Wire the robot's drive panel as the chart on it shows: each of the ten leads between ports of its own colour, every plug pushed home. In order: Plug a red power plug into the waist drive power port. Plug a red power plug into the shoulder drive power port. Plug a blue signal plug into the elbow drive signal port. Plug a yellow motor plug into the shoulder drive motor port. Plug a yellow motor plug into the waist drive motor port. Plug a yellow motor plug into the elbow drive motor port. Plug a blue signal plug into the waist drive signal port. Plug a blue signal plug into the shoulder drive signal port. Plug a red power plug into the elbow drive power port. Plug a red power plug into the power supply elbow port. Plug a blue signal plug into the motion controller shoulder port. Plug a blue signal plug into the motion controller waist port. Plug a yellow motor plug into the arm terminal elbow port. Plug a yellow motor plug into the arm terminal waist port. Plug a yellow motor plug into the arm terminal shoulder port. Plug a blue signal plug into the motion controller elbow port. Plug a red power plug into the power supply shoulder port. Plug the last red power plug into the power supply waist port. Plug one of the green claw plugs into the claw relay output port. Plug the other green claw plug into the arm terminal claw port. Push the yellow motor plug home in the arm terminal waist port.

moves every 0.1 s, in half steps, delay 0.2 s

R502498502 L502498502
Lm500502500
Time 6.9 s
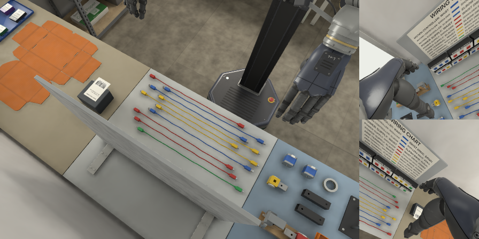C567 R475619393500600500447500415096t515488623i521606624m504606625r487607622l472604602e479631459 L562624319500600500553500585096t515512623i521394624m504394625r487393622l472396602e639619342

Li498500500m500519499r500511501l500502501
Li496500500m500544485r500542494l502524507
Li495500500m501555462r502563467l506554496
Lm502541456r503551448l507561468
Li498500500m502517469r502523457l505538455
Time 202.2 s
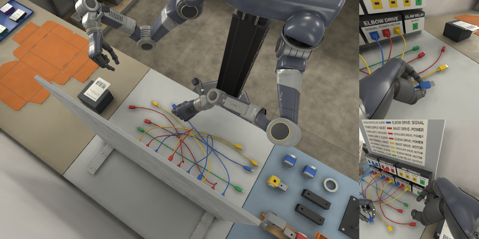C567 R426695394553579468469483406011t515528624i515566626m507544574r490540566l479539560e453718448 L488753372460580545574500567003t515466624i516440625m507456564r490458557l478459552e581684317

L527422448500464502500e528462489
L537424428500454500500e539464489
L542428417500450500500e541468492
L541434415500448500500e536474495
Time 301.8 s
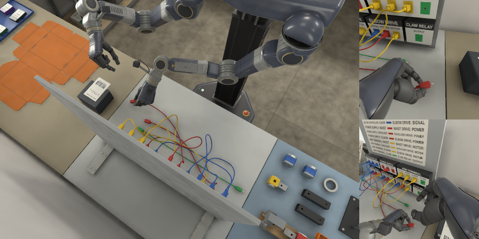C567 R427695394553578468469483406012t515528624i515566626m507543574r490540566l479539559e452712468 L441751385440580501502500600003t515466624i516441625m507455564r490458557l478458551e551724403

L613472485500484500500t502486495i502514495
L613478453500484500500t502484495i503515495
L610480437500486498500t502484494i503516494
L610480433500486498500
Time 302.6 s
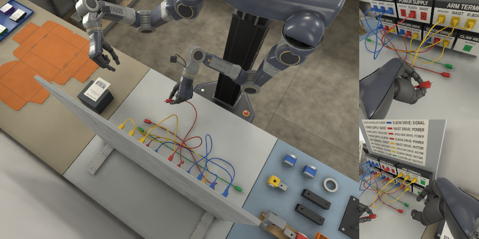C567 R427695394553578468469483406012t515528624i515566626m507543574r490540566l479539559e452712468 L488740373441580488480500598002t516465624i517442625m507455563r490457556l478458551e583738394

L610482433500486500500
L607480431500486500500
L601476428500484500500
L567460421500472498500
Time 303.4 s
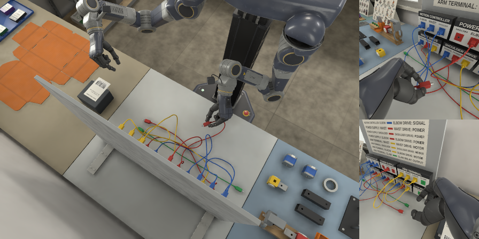C567 R427695394553579468469483406012t515528624i515566626m507543574r490540566l479539559e452712468 L523725338449580469448500586002t516465624i516442625m507455563r490457556l478458551e586738392

L436466406498454498500e345440506
L435482404498460500500e374436489
L439494412498470502500e407442472
L450502426498482502500e437454469
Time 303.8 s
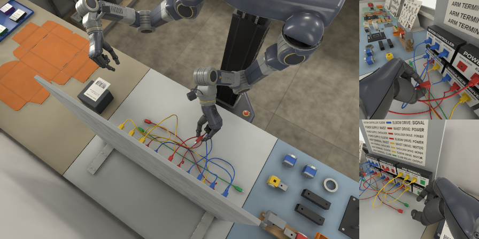C567 R427695394553579468469483406012t515528624i515566626m507543574r490540566l479539559e452712468 L510717318463581454422501563002t516465624i516442625m507455563r490457556l478458551e552727393

L463506446498490500500
L475506462
L481506473t501486496i502513495
L489504484498500502500t501488496i502512495
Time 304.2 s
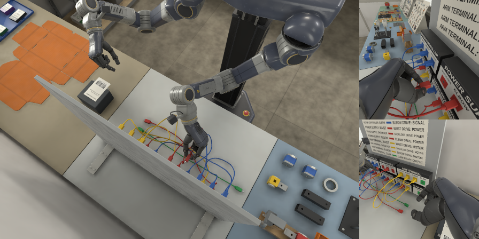C567 R427695393553579468469483406012t515528624i515566626m507543574r490540566l479539559e452712468 L501718303470581449415501552002t516465624i516442625m507455563r490457556l478458551e542719387

Lt500493498i501507498l500500499
hold
Li501507498l501500500
Lm500500501
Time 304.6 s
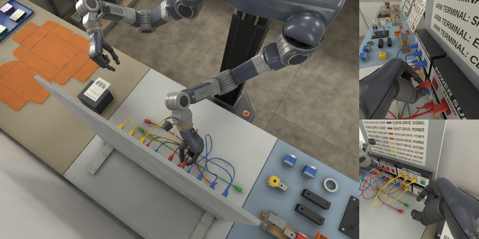C567 R427695394553579468469483406012t515528624i515566626m507543574r490540566l479539559e452712468 L498719300469580449415501552003t516466624i516441625m507455563r490457556l478458551e541718386

hold
hold
hold
L504500501
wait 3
L500498498500500498500
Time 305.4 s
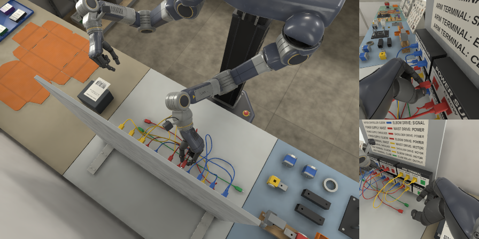C567 R427695394553579468469483406012t515528624i515566626m507543574r490540566l479539559e452712468 L499719300469580449415501552003t516466624i516441625m507455563r490457556l479458551e541718386

hold
L500498498502502498500
L499500496502502498500
L499500496502500498500
L502498498500500498500
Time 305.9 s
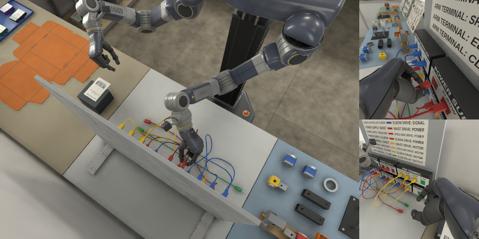C567 R427695394553579468469483406012t515528624i515566626m507543574r490540566l479539559e452712468 L498719300470581450415502553003t516466624i516441625m507455563r490457556l479458551e541717385

L501498496500502498500
L499498494
L497498494
L495500497t502492498i502510497
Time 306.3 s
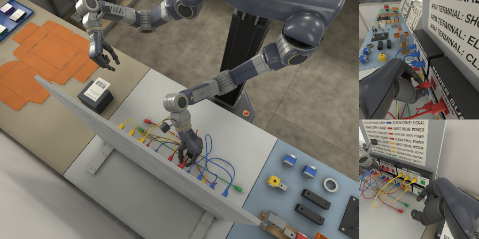C567 R427695394553579468469483406012t515528624i515566626m507543574r490540566l479539559e452712468 L498719299472582450416503553003t515466624i516441625m507455563r490457556l479458551e540717385

Lt502490497i502511496
Lt502488496i502513495m500500499
Lt502486496i502514495
Lt503485495i503516494
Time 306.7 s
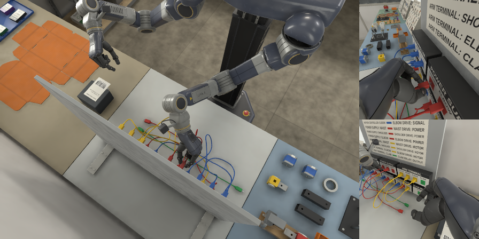C567 R427695394553579468469483406012t515528624i515566626m507543574r490540566l479539559e452712468 L497719298472582450416503553002t515466624i516442625m507455563r490457556l479458551e540716384

L500498498t503480493i504520492
L497498496t505470487i506529485m500500501
L495500493t505468485i505532482
L492500491i504534481
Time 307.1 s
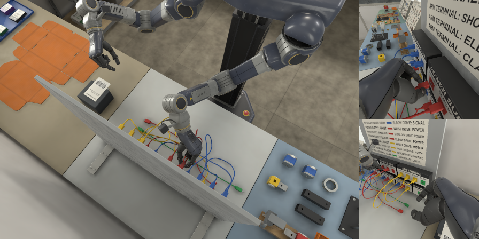C567 R427695394553579468469483406012t515528624i515566626m507543574r490540566l479539559e452712468 L497719298472582450415503553001t515464624i519442625m507455563r490457556l479458551e539716384

L490500492t507468485i506533482m500500499
L490500490
L490502490
L488502488
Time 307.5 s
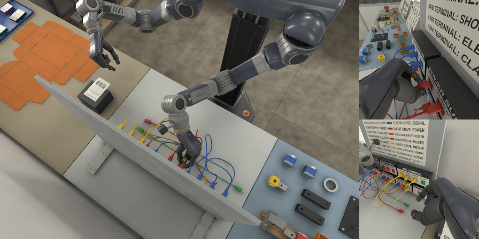C567 R427695394553579468469483406012t515528624i515566626m507543574r490540566l479539559e452712468 L496718297472582450415504553000t513464624i516442625m507455563r490457556l479458551e538715383

L485502486
Lt507468484i507532483
hold
hold
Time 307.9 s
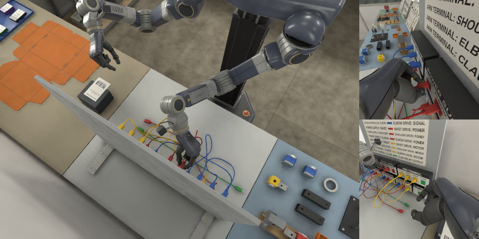C567 R427695394553579468469483406012t515528624i515566626m507543574r490540566l479539559e452712467 L495718296472582450415504553000t513464624i516442625m507455562r490457556l479458551e538714382

R518526476504502499500 L497502496
R536554453508502499500 L502502498t505475489i505526488
R546572439509502496500 L504502497t501491497i501509497
R553580435509502496500 L504502499t499500500i500499500
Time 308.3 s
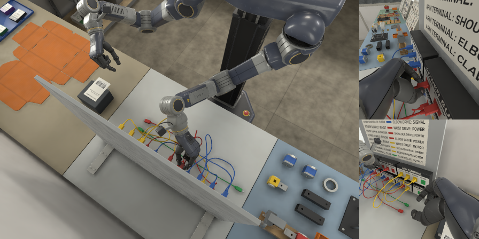C567 R430699390553579469468485406012t515528624i515566626m507543574r490540566l479539559e455716465 L495718296472582450415504553000t513463624i516441625m507455562r490457556l479458551e538715383

R557584433510502498500 Lt500501500i500497500
R557586433510504498500e541536478 L502500500500500500500t500502500i500497500
R553588435510504498500 L504498501t500503500i500496500
R548590440508502499500 L507492505t501507500i499495500m500501505r500502503l500502504
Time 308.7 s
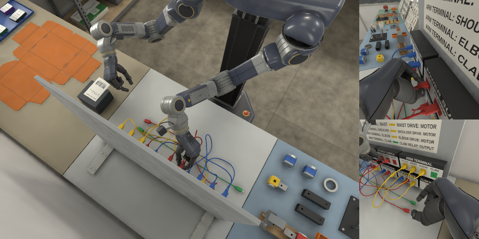C567 R441718376555580475467493406012t515528624i515566626m507543574r490540566l479539559e464725460 L495719296472582450416503554004t513466624i516439625m507455562r490457556l479458551e538715383

R539592456506502499500 L513480516t502506500i499497500m500501504r500501503l500501503
R525590473504502499500 L519464527t502503500m499501507r500502506l500502506
R514576487 L530446539500502500500m499500504r500501504
R507556495e522510500 L541432545500506500500l500500503
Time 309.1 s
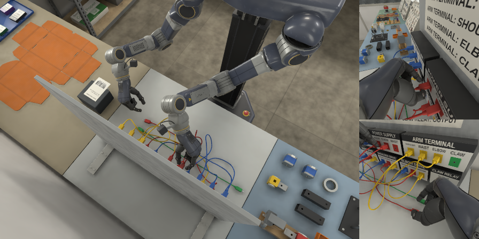C567 R450738364556580479465500406012t515528624i515566626m507543574r490540566l479539559e474731455 L497716298472582450416503553012t514472624i515434625m507456566r490458559l478460554e539716384

R504530499 L560434538498520500500m500500502r500500502l500500502
L575448523498534500500m500500502r500500502
L582470503498544500500m500500502
L579486489496548501500m500500502r500500502l501500501
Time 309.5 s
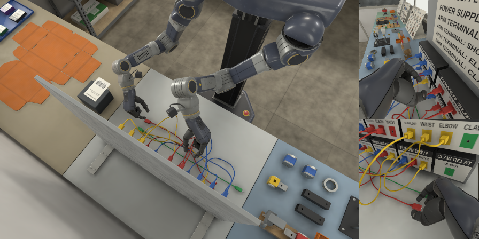C567 R451749363556580479465500406012t515528624i515566626m507543574r490540566l479539559e477733455 L507702307466581453422504563012t515472624i515434625m506457570r490459563l478460558e542719388

L578494483494550501500m500500502e541530490
L576494484494550501500m500500502e533522482
L577494486496550501500m500500502r500501501
L576494484496550501500m500499502
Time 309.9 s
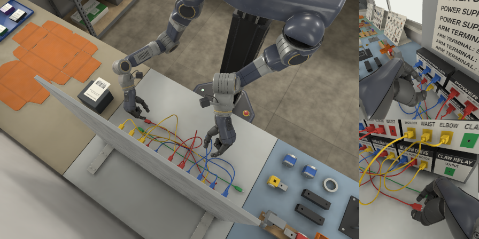C567 R451749363556580479465500406012t515528624i515566626m507543574r490540566l479539559e477733455 L524699305450580466450505587012t515472624i515434625m506457572r490459565l479461559e552726385

L574496484494550501500
L572494485494550501500
L572494485496552501500
L570492483494550501500e514470398
